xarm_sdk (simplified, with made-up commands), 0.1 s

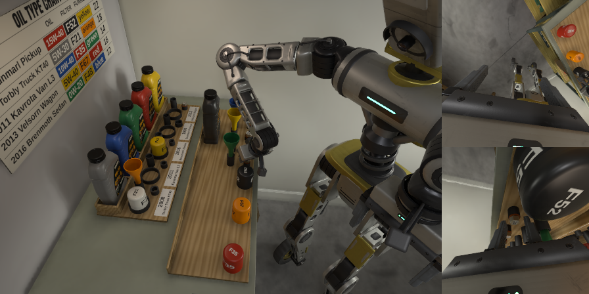R 234 -311 46, -7 -49 -87, 99 -14 0, 35. L 333 216 354, 0 0 -100, 0 -100 0, 110. Base. Camera 690 278 812, -36 -62 -69, -86 50 0
right.set_servo_cartesian([233.8, -311.1, 46.5, -179.7, 29.8, 82.2])
right.set_gripper_position(273)
left.set_servo_cartesian([333.0, 216.3, 354.1, 180.0, 0.0, 0.0])
left.set_gripper_position(850)
base.move(0.0, 0.0, 0.0)

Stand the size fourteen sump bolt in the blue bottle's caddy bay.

right.set_gripper_position(3)
